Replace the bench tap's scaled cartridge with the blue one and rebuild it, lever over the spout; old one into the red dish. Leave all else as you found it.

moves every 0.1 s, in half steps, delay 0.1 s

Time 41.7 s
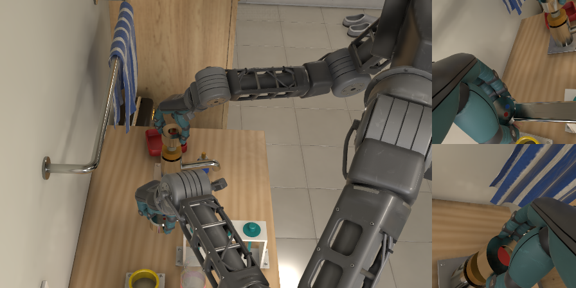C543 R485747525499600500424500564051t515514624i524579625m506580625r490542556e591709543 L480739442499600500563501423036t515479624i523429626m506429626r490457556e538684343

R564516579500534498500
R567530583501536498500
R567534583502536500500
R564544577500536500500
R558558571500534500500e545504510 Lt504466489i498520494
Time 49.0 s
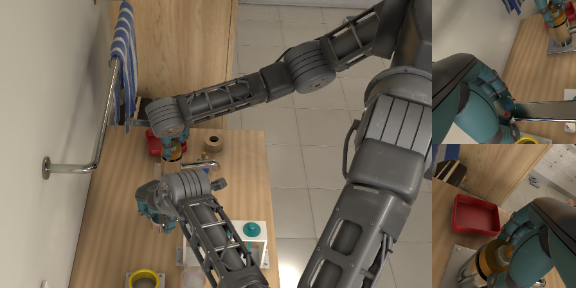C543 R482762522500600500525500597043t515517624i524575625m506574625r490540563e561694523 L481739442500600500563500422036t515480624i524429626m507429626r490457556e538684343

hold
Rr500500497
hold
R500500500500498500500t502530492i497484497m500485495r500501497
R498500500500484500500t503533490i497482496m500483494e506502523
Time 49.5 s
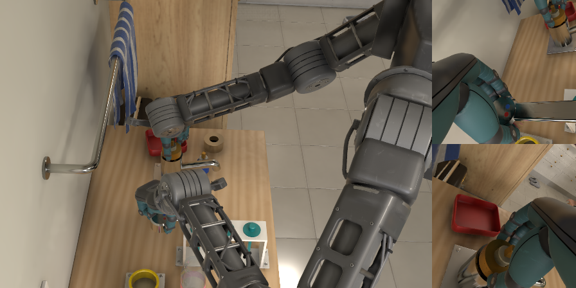C543 R482762522500600500524500597043t515517624i524575625m506574625r490540558e561695523 L481739442500600500563500422036t515480624i524429626m507429626r490457556e538684343

R498500500500466500500t503534490r500501498e510502551
R500500500500446500500r500501499e521504571 Lt504466489
R502500500500438500500
R502500500500456498500r500501499
hold
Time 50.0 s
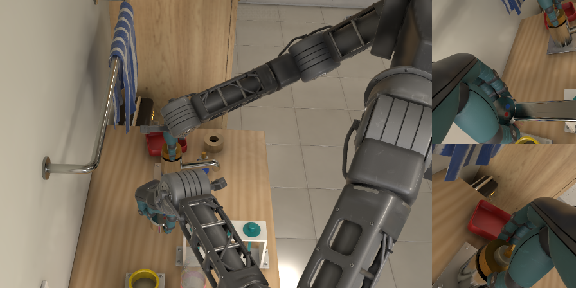C543 R482762522500600500485500599042t517517624i524575625m506574625r490542556e567696537 L481739442500600500563500422036t516480624i524429626m507429626r490457556e538684343

hold
hold
R500502500500460500500t500532491m500484495r500501500
R500502500498420500500t500530491i498483496m500485495e540498581
R502500500498398500500t501529493m500485496
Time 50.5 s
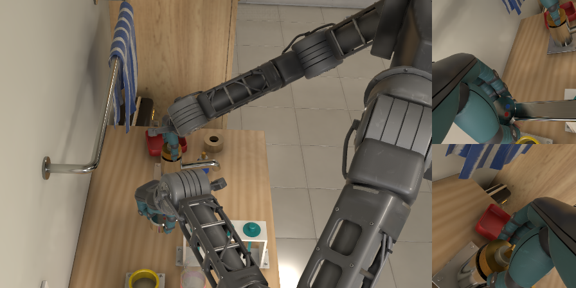C543 R482762522500600500458500591042t516517624i524575625m506574625r490543556e571696545 L481739442500600500563500422036t516480624i524429626m507429626r490457556e538684343

R504502499500398500500t501528493i498484497m500486496
R504502499500398500500e539468585
R504502499500398498500t500527493i499485497
R506502499498396499500t500526494
R506502501498398500500e510448561
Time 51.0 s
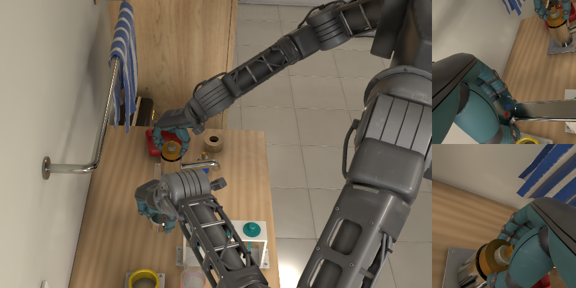C543 R482761522500600501403500523043t515518624i524576625m506575625r490543556e579688565 L480739442500600500563500422036t516480624i524429626m507429626r490457556e538684343

R506502501498408500500
R506504501500420498500
R506504501500428498500
R505502503500438498500
R505502505500446498500t502524494
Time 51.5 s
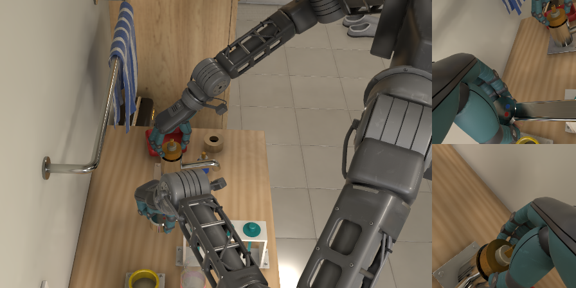C543 R482761522499600500411500454043t514518624i525576625m505575626r490543556e575674573 L480739442500600500563500422036t516480624i524429626m507429626r490457556e538684343

R505504505500448498500
R503504505501446498500
R503502505501442498500
R503502505500436498500e494540465
R503502505500430498500e485544452
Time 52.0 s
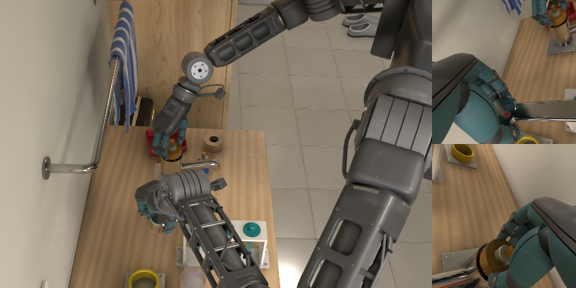C543 R482761522499600500444500417043t514518624i525576625m506575626r490543556e571677568 L480739442500600500563500422036t516480624i524429626m507429626r490457556e538684343

R504504507501416498500
R503502505502416500500
R505502505500446500500
Rt503524495i497484497
hold
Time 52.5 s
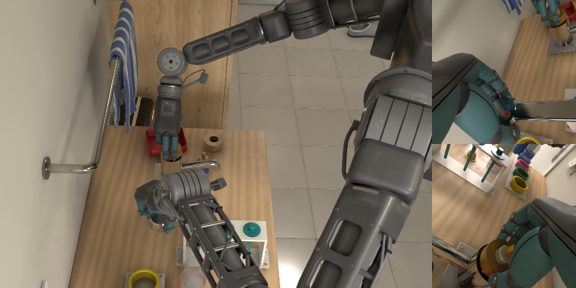C543 R482761522499600499493499400043t513518624i524575625m505575626r490543556e562680556 L480739442500600500563500422036t516480624i524429626m507429626r490457556e538684343

hold
R504502507503498497500t503516497i499490498m501490497
R504502507501496498500t501504500i500498500m500498500
R504502507502494500500t500499500i500502500m500501500
R504502507502502500500t500497500i500503500m500503500
R501504506502538500500t500494500i500505500m500505500r500499501
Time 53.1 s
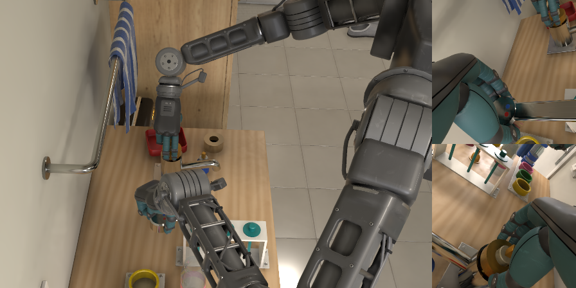C543 R482761522499600500496499400046t513517624i524578626m505578626r490543556e561679555 L480739442500600500563500422036t516480624i524429626m507429626r490457556e538684343

R501504504501576498500t501495500i500504500m501504500r500498505
R502500501500586500500t501497500i500503500m501503499r500499505e561498568
R500498500498580500500t501500500i500501500r500499505
R498498500499572502500i500499500m501499499r500499505
R500500500500566500500t501501500i500498500m500498500r500499505
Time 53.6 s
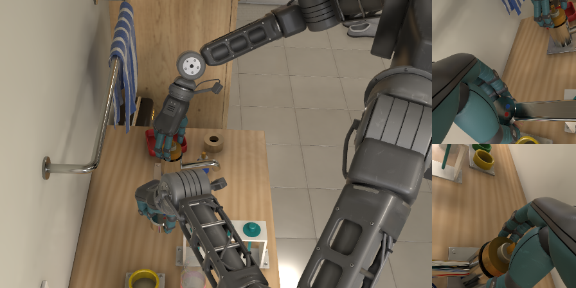C543 R482762523500600500439501421056t514512624i524583626m506583625r490541562e574679569 L480739442500600500563500422036t516480624i524429626m507429626r490457556e538684343

R500498498500562500500e519496520
R500498498498560500500
R501500496498562500500
R500500498500566500500
R498500500500570500500
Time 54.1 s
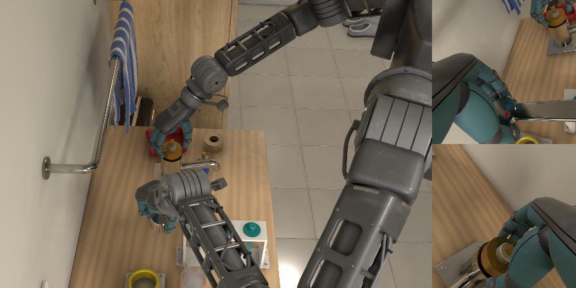C543 R482762522501600500406500465054t515513624i524581626m506581625r490541566e579682571 L481739442500600500563500422036t516480624i524429626m507429626r490457556e538684343

R498500500500580502500
R498500499502594501500
R497500497502602501500e493552436
R498500499500604502500
R498500500500604500500
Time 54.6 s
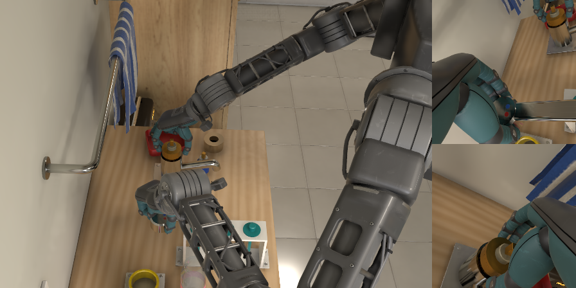C543 R482762522500600500409500542053t515513624i524581626m506581625r490541566e580695558 L481739442500600500563500422036t516480624i524429626m507429626r490457556e538684343

R500500498502604500500e456524410
R498498499502604500500
R496498501502604500500t500502500i500498500m500498500
R500502498501602498500t500505500i500495500m500495500
R499502496501602498500t501500500i500495500e428460412
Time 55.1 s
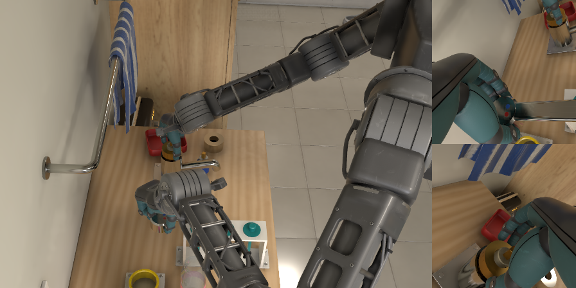C543 R482762523499600499479500598052t515513624i524580626m506580625r490541566e568698533 L481739442500600500563500422036t516480624i524429626m507429626r490457556e538684343

R500500498501576498500t500499500i500495500m500495500e436452447
R499496502502538500500t500501500i499498500m500499500
R502500500500512500500t500511499i499495499m500496499r500500499e487486497
R501500498500504500500t501520497i499492498m500493498r500500497
R498498500500472500500t501522496i499489498m500490497e509500539
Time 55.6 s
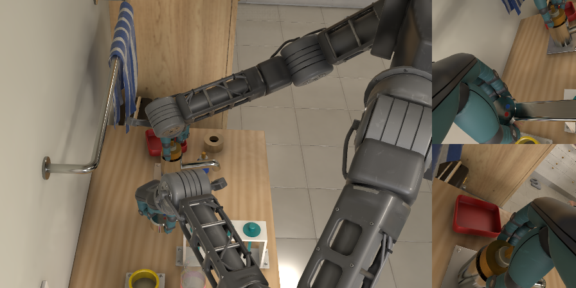C543 R482762522500600500524500597045t515516624i524575625m506576625r490541565e559691527 L481739442500600500563500422036t516480624i524429626m507429626r490457556e538684343

R498500500500426500500r500500497
R500500502500394500500t502521496i499487498m500488497r500500497e551510611
R502500500500384498500i499488498
R502500500500384498500r500500497
R502500500498384499500
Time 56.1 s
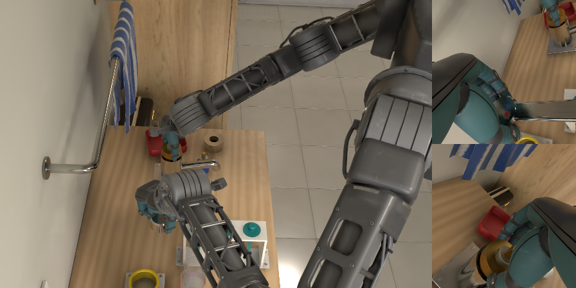C543 R482762522500600501452500588043t516517624i524574625m506575625r490541561e570692551 L481739442500600500563500422036t516480624i524429626m507429626r490457556e538684343

R502500500498384500500t500522495r500501497
R502500500498384500500
R502500500500388500500e521450569
R502502500498396500500r500501498
R502502501498408500500
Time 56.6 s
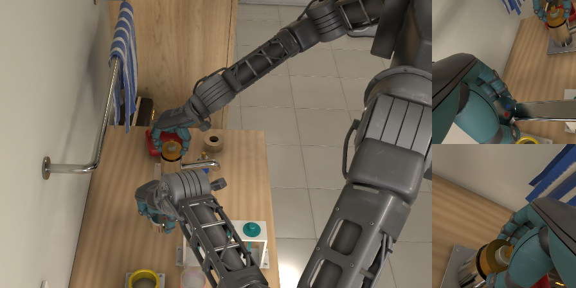C543 R482761522500600501400500506043t516517624i524575625m506575625r490542557e578682570 L480739442500600500563500422036t516480624i524429626m507429626r490457556e538684343

R502500501498428500500
R502500501500444500500
R503500503500450498500
R501502504500452498500
R499502504500452500500
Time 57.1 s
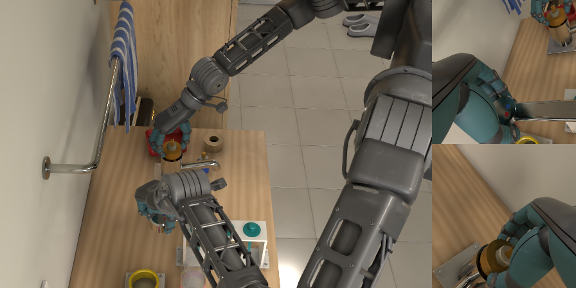C543 R482761522500600500413500450043t515517624i524575626m506576625r490543556e572671573 L480739442500600500563500422036t516480624i524429626m507429626r490457556e538684343

R499500504502450500500
R499500504502450500500
R499500504500450500500
R499500504500446500500e494540466
R499502504502428500500t499521496e478544443
